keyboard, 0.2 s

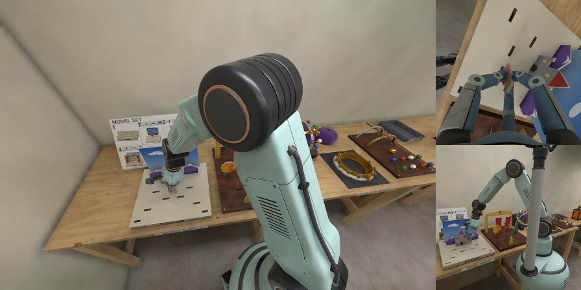R -206 586 330, -27 96 -2, -15 -2 99, 0, tips 0 -10 146, 5 4 146, -5 5 146. Base. Camera 700, 0 70 71, 100 0 0

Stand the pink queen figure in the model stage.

> a31 f5 s2 z24
